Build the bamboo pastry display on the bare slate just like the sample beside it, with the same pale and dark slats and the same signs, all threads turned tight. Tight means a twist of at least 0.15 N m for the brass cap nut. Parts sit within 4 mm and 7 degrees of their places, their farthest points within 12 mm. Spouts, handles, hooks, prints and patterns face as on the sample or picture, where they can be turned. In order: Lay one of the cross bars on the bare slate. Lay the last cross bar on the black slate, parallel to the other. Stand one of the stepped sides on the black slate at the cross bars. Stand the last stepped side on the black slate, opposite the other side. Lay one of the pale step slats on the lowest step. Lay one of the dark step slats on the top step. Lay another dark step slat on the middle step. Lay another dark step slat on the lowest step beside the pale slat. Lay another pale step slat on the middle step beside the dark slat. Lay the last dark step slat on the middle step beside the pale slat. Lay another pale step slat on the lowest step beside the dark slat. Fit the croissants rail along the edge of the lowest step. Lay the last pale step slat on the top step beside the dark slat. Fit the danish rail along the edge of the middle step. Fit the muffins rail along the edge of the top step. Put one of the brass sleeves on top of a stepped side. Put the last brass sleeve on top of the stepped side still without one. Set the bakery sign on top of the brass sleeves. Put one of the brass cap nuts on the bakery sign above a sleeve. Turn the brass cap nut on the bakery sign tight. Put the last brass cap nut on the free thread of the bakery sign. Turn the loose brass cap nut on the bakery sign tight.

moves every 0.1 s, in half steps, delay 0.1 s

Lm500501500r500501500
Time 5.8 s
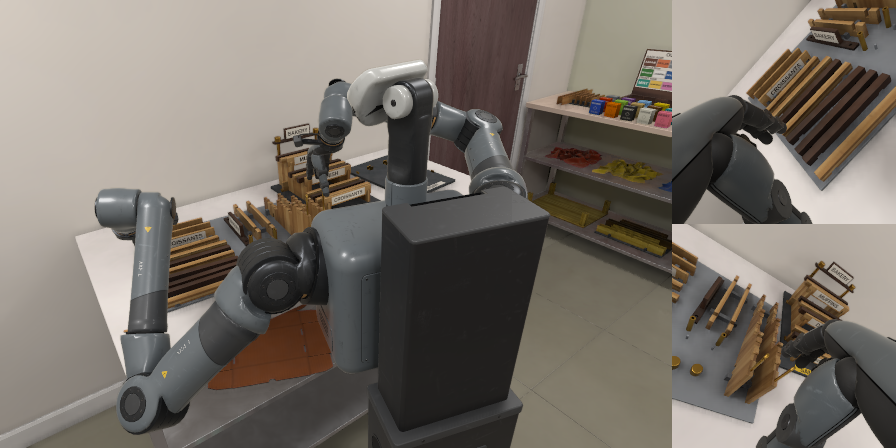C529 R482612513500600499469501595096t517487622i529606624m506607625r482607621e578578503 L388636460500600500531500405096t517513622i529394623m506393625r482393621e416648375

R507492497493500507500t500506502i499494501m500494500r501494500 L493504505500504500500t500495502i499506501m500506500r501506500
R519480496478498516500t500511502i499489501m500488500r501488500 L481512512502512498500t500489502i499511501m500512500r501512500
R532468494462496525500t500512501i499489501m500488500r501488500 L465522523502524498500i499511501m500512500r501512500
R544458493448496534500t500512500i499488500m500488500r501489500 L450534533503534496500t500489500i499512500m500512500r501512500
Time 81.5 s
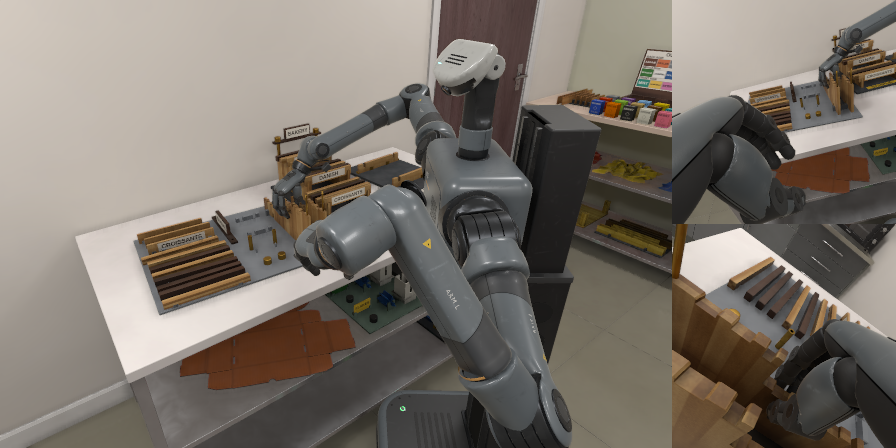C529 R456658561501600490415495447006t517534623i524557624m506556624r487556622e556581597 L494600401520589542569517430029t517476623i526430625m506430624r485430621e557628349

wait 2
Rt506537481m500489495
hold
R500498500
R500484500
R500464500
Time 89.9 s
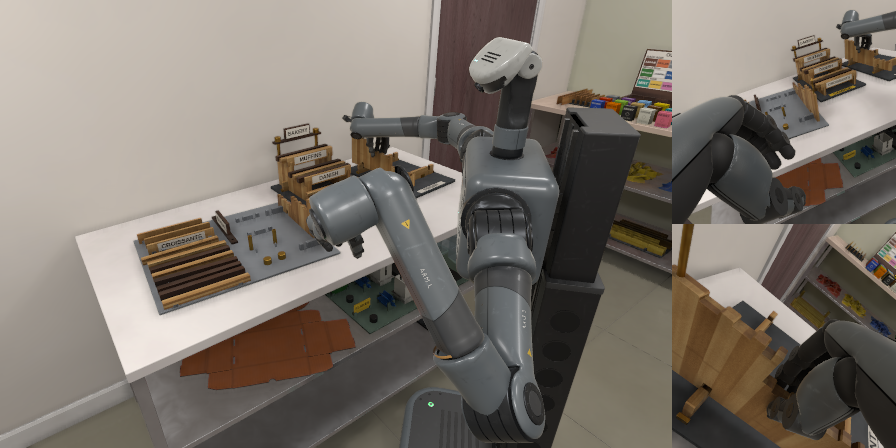C529 R532651677498600508572496569005t517535623i524557625m506556624r487555621e587603599 L498600417528589537553517417029t517476623i526430625m506430624r485430621e550628353

R500510500
R500510500
R500512498
R500512500
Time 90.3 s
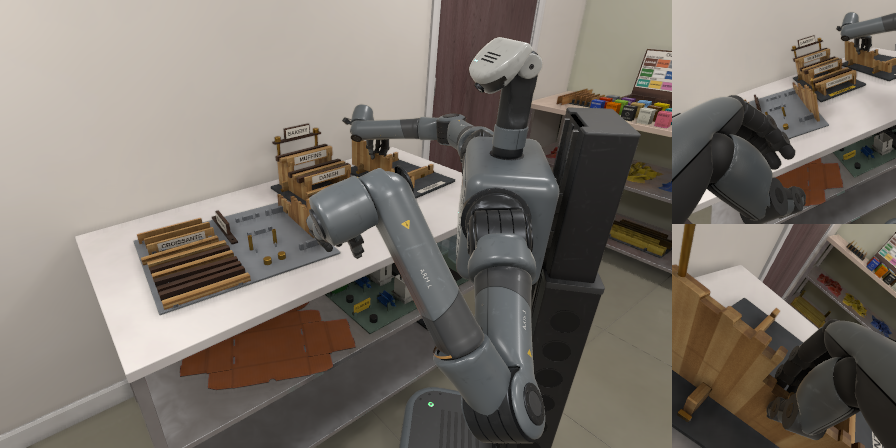C529 R532654677498600508572496569005t517535623i524557625m506556625r487554621e587605599 L498600417528589537553517417029t517476623i526430625m506430624r485430621e550628353

R500512500
R500510500
R500510500
R500506500
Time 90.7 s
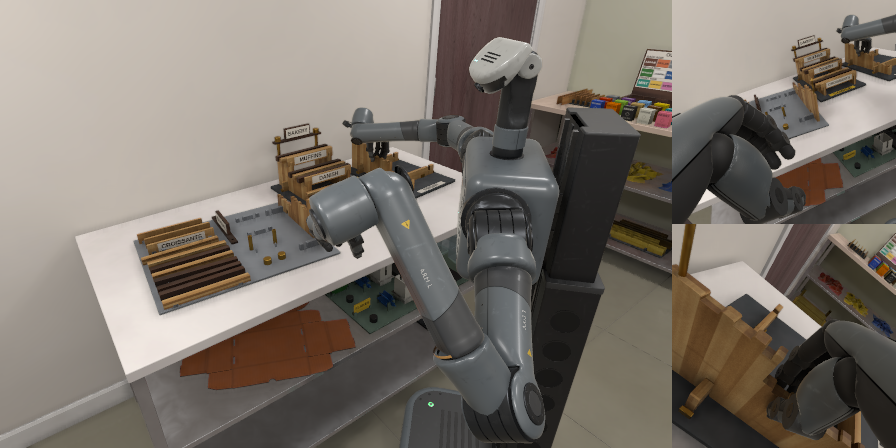C529 R532656677498600508572496569005t517535623i524557625m506556625r487554621e587606599 L498600417528589537553517417029t517476623i526430625m506430624r485430621e550628353

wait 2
R502502500t503527488i499485494m500494497r500495498
Rt501508497i500495498m500498499r500499499
Rt500499500i500501500m500501500r500501500
Rt500499500i500501500m500501500r500501500
R500502500t500499500i500502500m500502500r500502500
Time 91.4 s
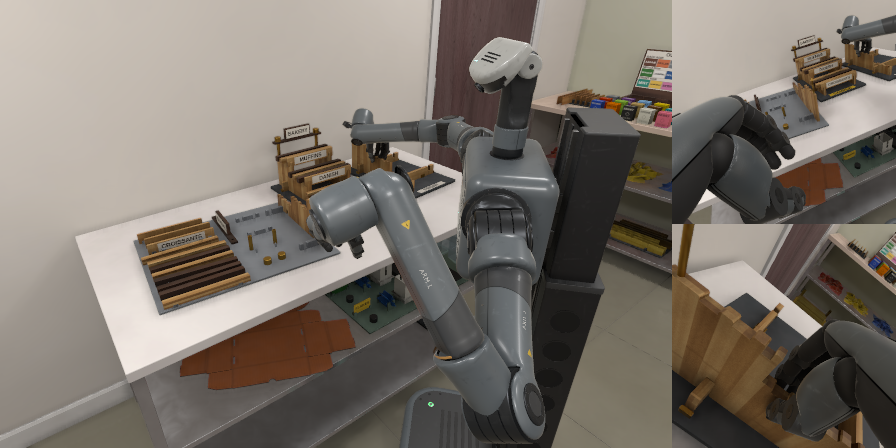C529 R532657677498600508572496569008t517533623i524558625m506557625r487555621e587606599 L498600417528589537553517417029t517476623i526430625m506430624r485430621e550628353

Rt500499500i500502500m500503500r500503500
Rt500495500i501506500m500507500r499508500
Rt500494500i501506500m500507500r499509500
Rt500496500
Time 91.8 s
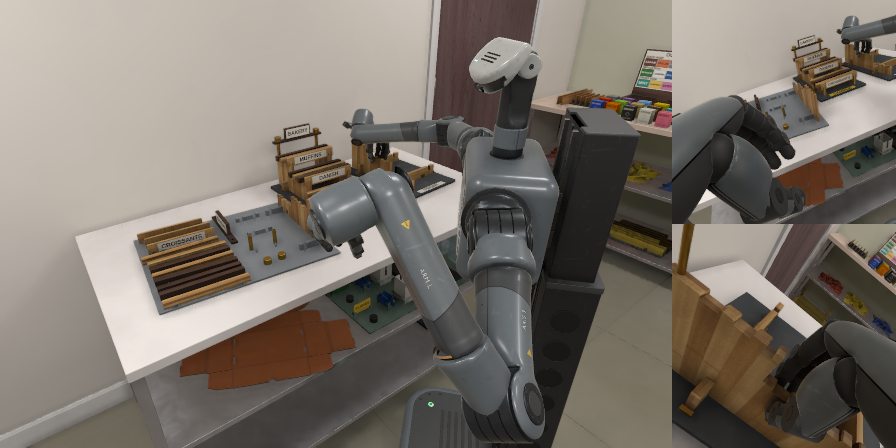C529 R532657677498600508572496569014t517531624i525561625m506560625r486559621e587606599 L498600417528589537553517417029t517476623i526430625m506430624r485430621e550628353

Rt500499500
R500496500t500501500
R500478500
R500460500
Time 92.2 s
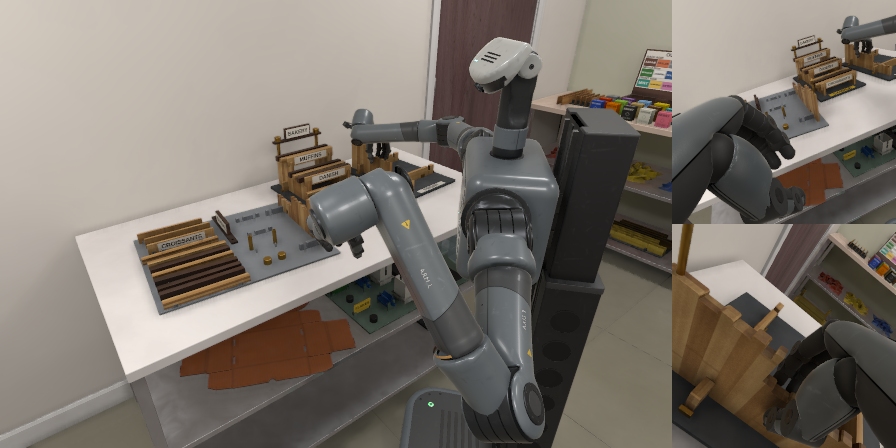C529 R532657677498600508572496569022t517527624i525566625m506565625r486566621e587606599 L498600417528589537553517417029t517476623i526430625m506430624r485430621e550628353

R500450500
R498446498
R500444498
R495444493500494500500e508470502
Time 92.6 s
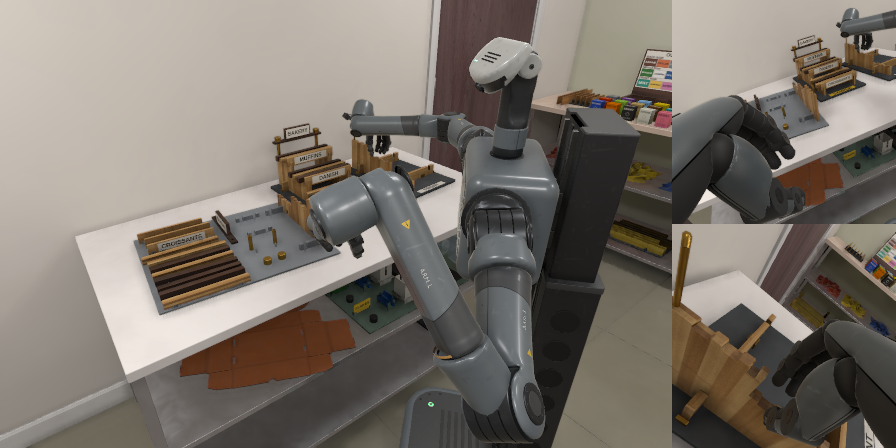C529 R532647677498600508572496569021t517528624i525566625m506565625r486566621e587603599 L498600417528589537553517417029t517476623i526430625m506430624r485430621e550628353

R480442467500474500500e533456501
R462442437502450500500e562438496
R449458412502432500500e570420488
R438472395500420500500e560400478
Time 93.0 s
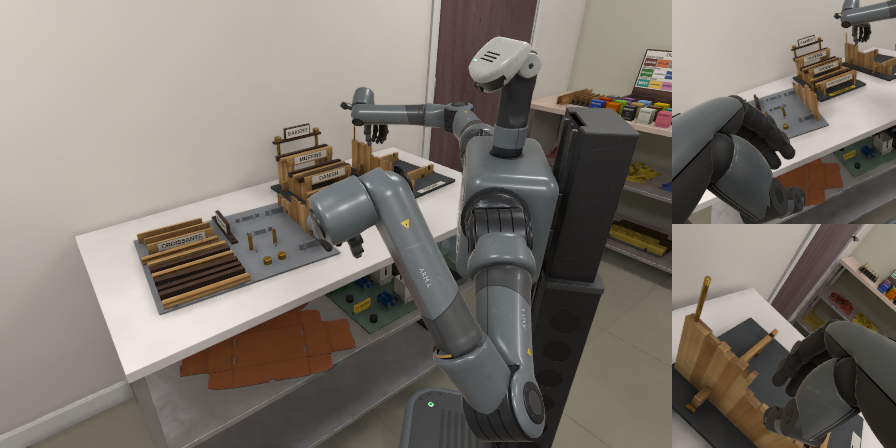C529 R528636671496600508558495581021t517528624i525566625m506565625r486566621e594593599 L498600418528589536553517417029t517476623i526430625m506430624r485430621e550628353

R433488386498416498500
R431496386498416498500
R433500388498416500500
R435500389498414502500 L500500500
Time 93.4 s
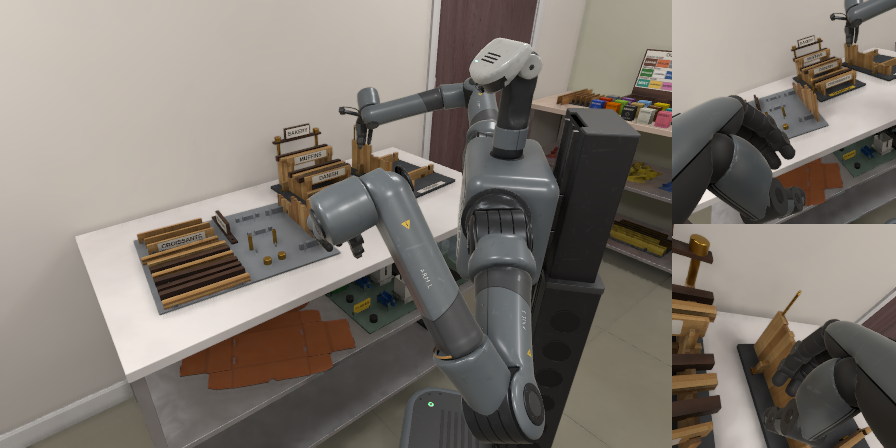C529 R515632648494600506503495600021t517528624i525566625m506565625r486566621e604572593 L499600417528589537553517417029t517476623i526430625m506430624r485430621e550628353

R439500390498414502500
R439498391498416500500
R436496393500416500500
R434496393500416502500
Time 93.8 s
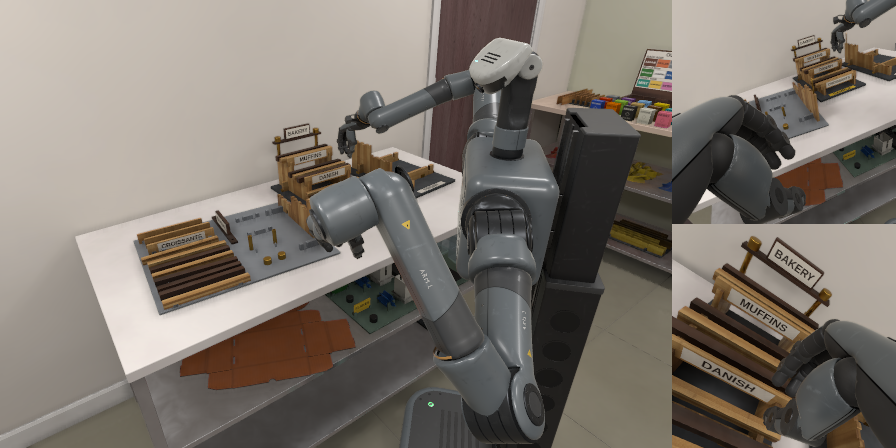C529 R502632624492600500444496583021t517528624i525566625m506565625r486566621e607563587 L499600417528589537553517417029t517476623i526430625m506430624r485430621e550628353

R434496395500416502500
R436496395500418502500
R435498397498418502500
R433498398498418502500
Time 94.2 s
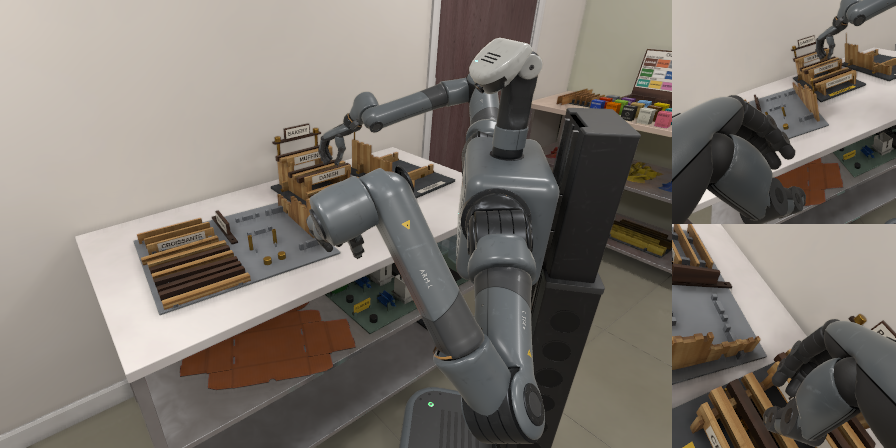C529 R488631601494600495406496535021t517528624i525566625m506565625r486566621e604573593 L499600417528589537553517417029t517476623i526430625m506430624r485430621e550628353

R433504398500418500500
R437510399500422500500e400596510
R446520407500430500500
R454528423500442500500
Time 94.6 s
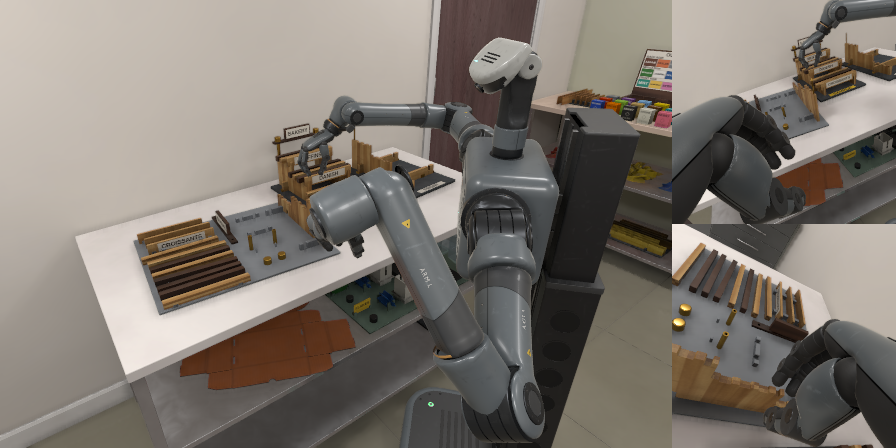C529 R474632579498600491403496475021t517528624i525566625m506565625r486566621e587597599 L498600417528589536553517417029t517476623i526430625m506430624r485430621e550628353

R471534453500464500500
R488532479500482502500
R499520494
hold
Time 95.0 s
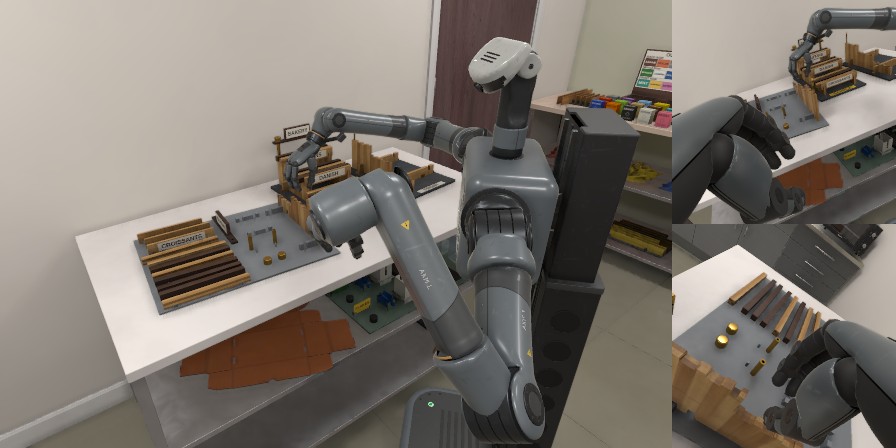C529 R467638567501600491415496447021t517528624i525566625m506565625r486566621e574606597 L498600417528589537553517417029t517476623i526430625m506430624r485430621e550628353

hold
hold
R498510502
R498522502
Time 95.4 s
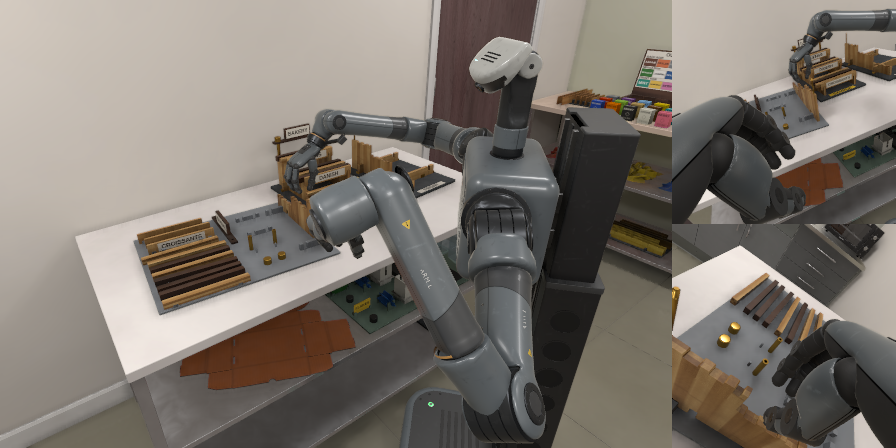C529 R468639567501600491416496447021t517528624i525566625m506565625r486566621e574607597 L498600417528589537553517417029t517476623i526430625m506430624r485430621e550628353

R500530500
R500530500502500500500
R500530500
R500530500
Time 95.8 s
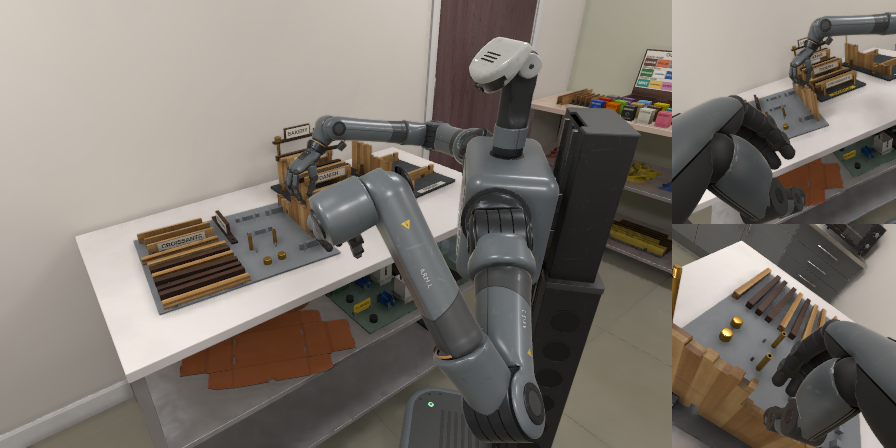C529 R467645567501600491416496447021t517528624i525566625m506565625r486566621e574609597 L498600417528589537553517417029t517476623i526430625m506430624r485430621e550628353

R500530500
R500530500
R500530500
R500528500
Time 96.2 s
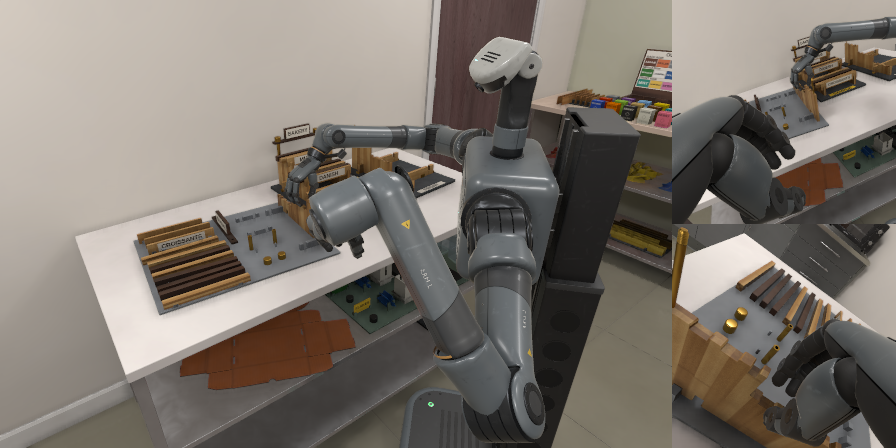C529 R467651567501600491416496447021t517528624i525566625m506565625r486566621e575611596 L498600417528589537553517417029t517476623i526430625m506430624r485430621e550628353

R500526500
R500524500
R500516500
hold
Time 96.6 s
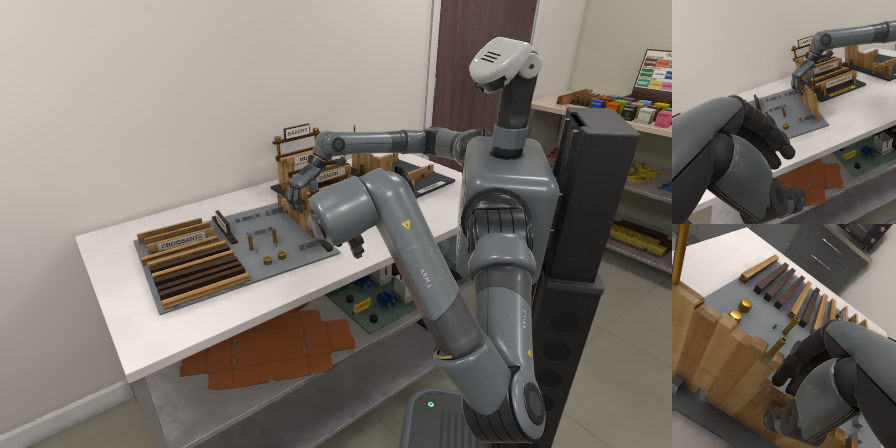C529 R467657567501600491416496447021t517528624i525566625m506565625r486566621e575614596 L498600417528589537553517417029t517476623i526430625m506430624r485430621e550628353

hold
Rt500503500i500497500m500497500r500498500
Rt500505500i500495500m500495500r500495500
Rm500495500
Rt500505500i499495500m500495500r500495500
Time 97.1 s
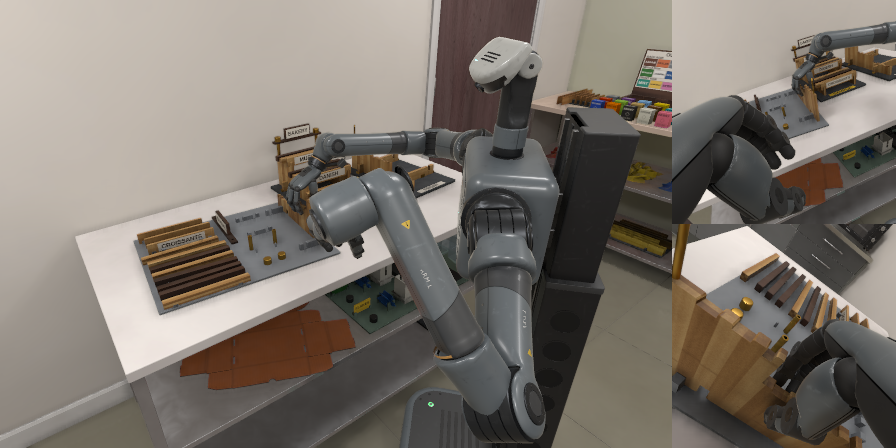C529 R467658567501600491416496447017t517530624i525563625m506563625r486564621e575614596 L498600417528589537553517417029t517476623i526430625m506430624r485430621e550628353

Rt499504500i500495500m500495500r500495500
Rt499504500i499495500m500495500r500495500
Rt500506498i500496499m500498499r501494500
Rt503521492i499489495m500495497
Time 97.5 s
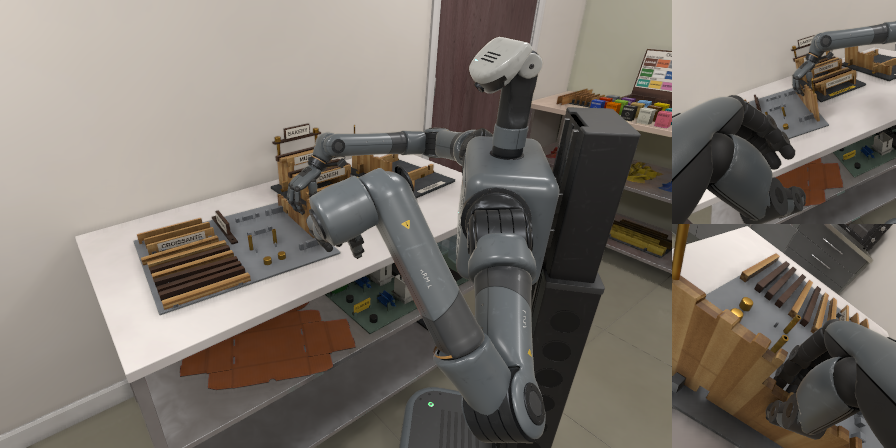C529 R467658567500600491416496447009t517533624i525559625m506558625r486558621e575614596 L499600417528589537553517417029t517476623i526430625m506430624r485430621e550628353

Rt505535483i499482491m500491495r500495498
Rt506538480i498480490m500490495r501493497
Ri498479491m500489495
hold
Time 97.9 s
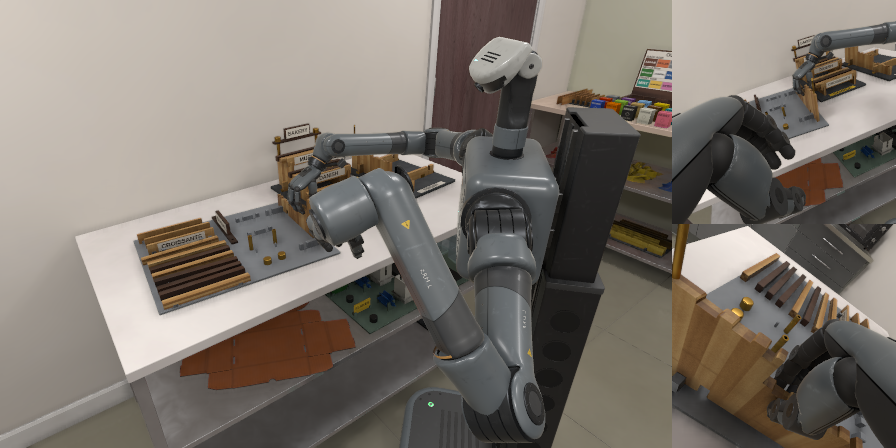C529 R467658567501600491416496446005t517536623i524557624m506557624r487557622e575614596 L498600417528589537553517417029t517476623i526430625m506430624r485430621e550628353

Ri498479490
hold
hold
R502480500
R502460500
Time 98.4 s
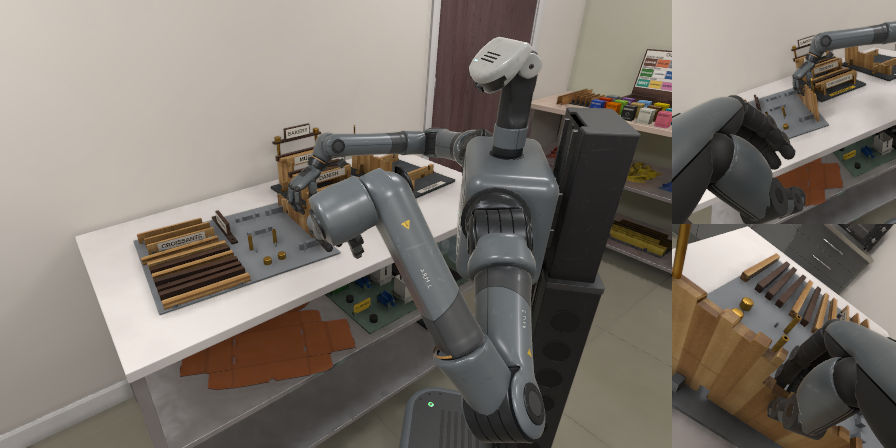C529 R467658567501600491416496446005t517536623i524557625m506557624r487557622e575614596 L498600417528589537553517417029t517476623i526430625m506430624r485430621e550628353

R500440500
R502424502500504500500e499468506
R505400507500510500500e502452509
R509384514500520500500
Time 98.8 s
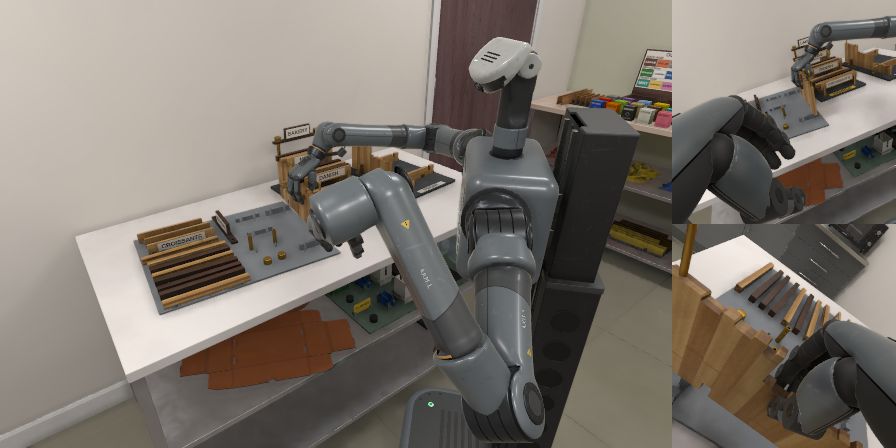C529 R467647567500600491415496447005t517536623i524558625m506557624r487556621e575610597 L498600417528589537553517417029t517476623i526430625m506430624r485430621e550628353

R521390529500538500500
R530408545500558500500
R534446554498570500500
R537480559498576502500
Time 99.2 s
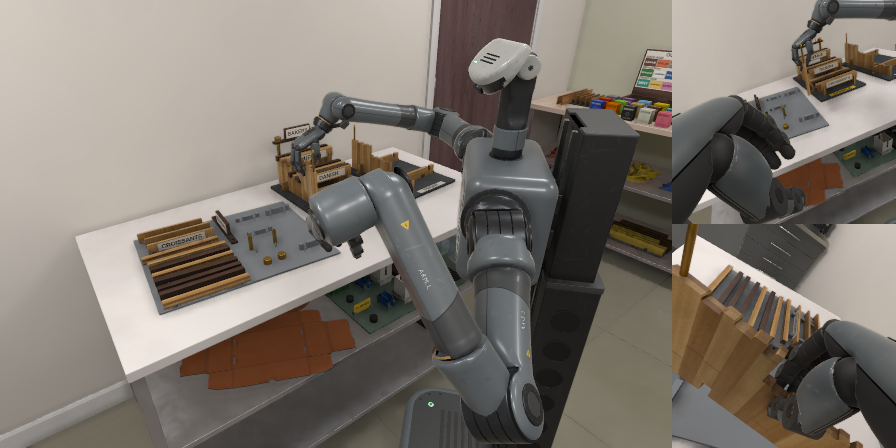C529 R471625573498600492404496473005t517536623i524558625m506557624r487556621e581598599 L498600417528589537553517417029t517476623i526430625m506430624r485430621e550628353

R540500565500578502500
R544506572500576500500
R550510584500570500500
R554512595500562500500
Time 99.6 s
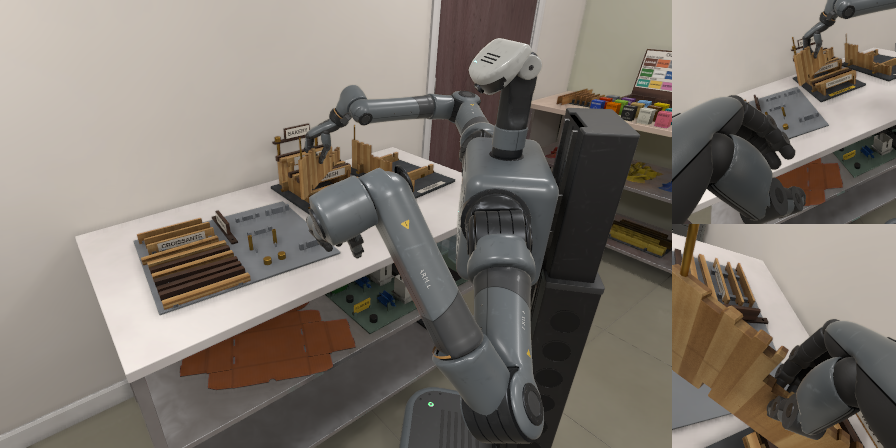C529 R479623588494600494405496530005t517536623i524558625m506557624r487555621e596586598 L498600417528589537553517417029t517476623i526430625m506430624r485430621e550628353

R553512590500548500500
R547510581500532500500
R537506561500520500500
R525502540500514500500
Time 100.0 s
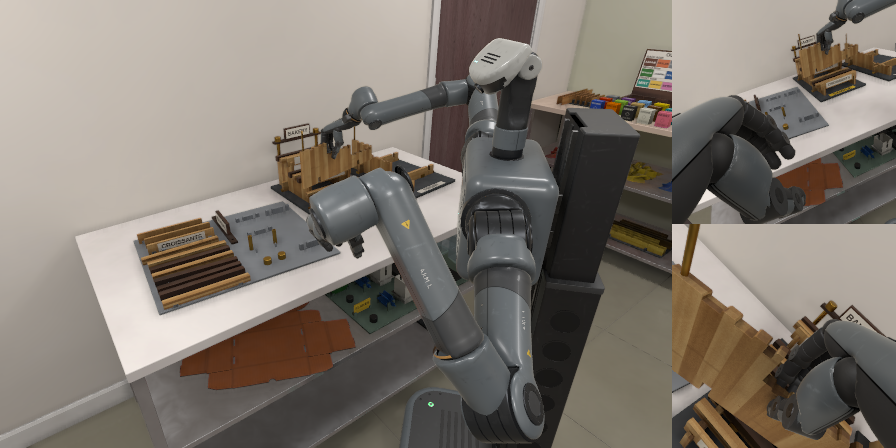C529 R491626608492600497422495562005t518536623i524558625m506557624r487555621e605570592 L499600417528589537553517417029t517476623i526430625m506430624r485430621e550628353

R512500519
hold
hold
hold
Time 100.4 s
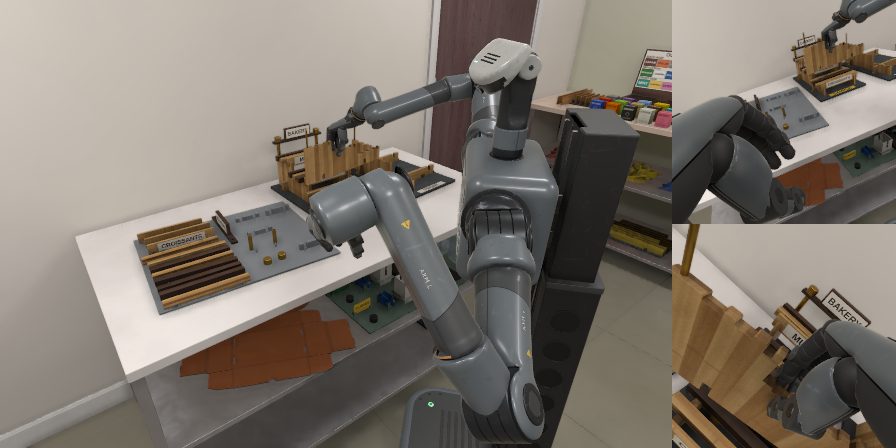C529 R494627613492600498426495567005t517536623i524558625m506557624r487555621e607566589 L498600417528589537553517417029t517476623i526430625m506430624r485430621e550628353

Rt505536482r501493497
hold
hold
R500498498
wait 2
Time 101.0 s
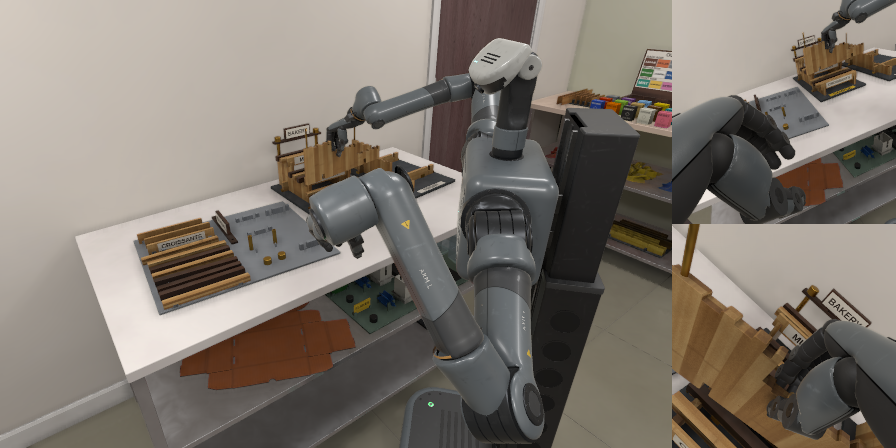C529 R494627613492600498426495567005t517536623i524558625m506557624r487555621e606567590 L498600417528589537553517417029t517476623i526430625m506430624r485430621e550628353

hold
B501500496
B504500484
B507500466
R501500504 L497500504 B511499449
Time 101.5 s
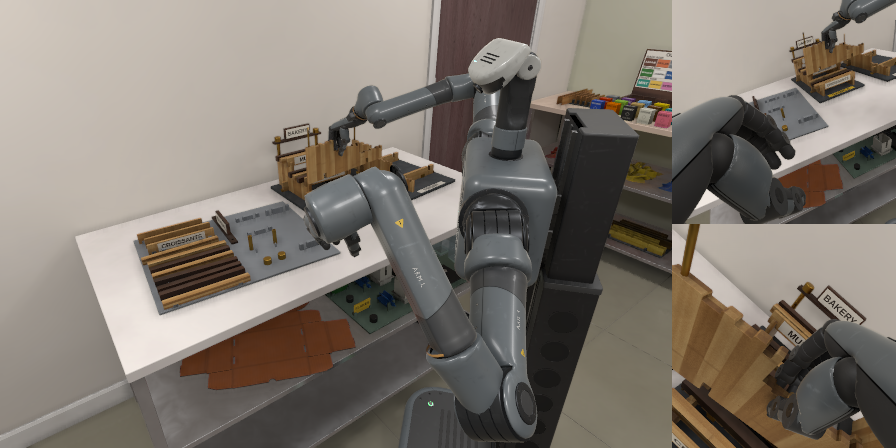C529 R496626614492600498427495568005t517536623i524558625m506557624r487555621e608567590 L497600419528589536552517416029t517476623i526430625m506430624r485430621e548628354

B513499438
B514499434
R502498500 B514499437
L502500498 B513499443
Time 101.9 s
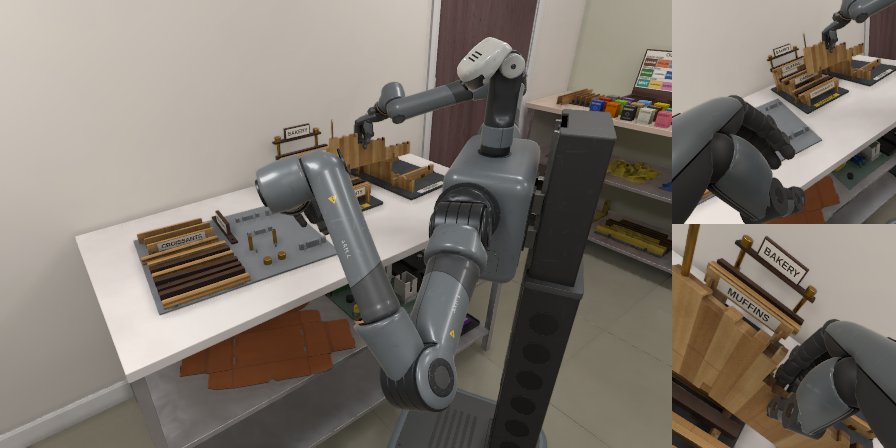C529 R522627635491600500442495581005t518536623i524558625m506557624r487555621e624566587 L483600442535589530534517408029t517476623i526430625m506430624r485430621e523628366

B511500453
R498496498 B507500468
B503500485
R497496495 L501498494
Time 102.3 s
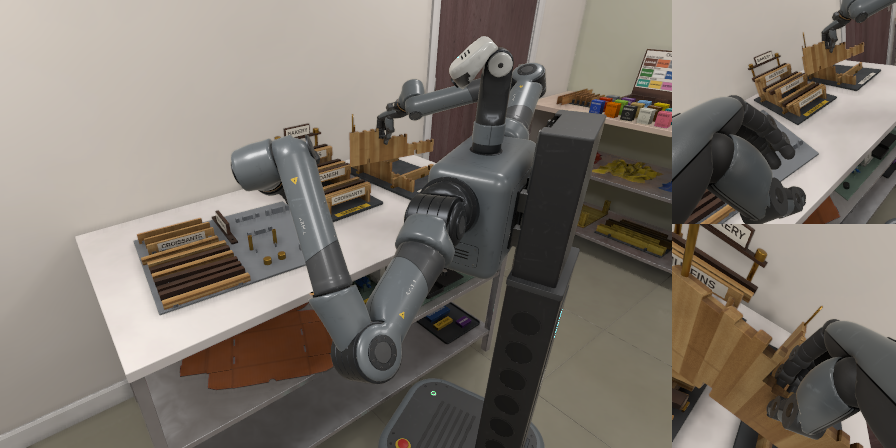C529 R539627644491600500453496588005t518536623i524558625m506557624r487555621e637566583 L477600459539589525522517404029t517476623i526430625m506430624r485430621e505628379

hold
L501500496
hold
hold
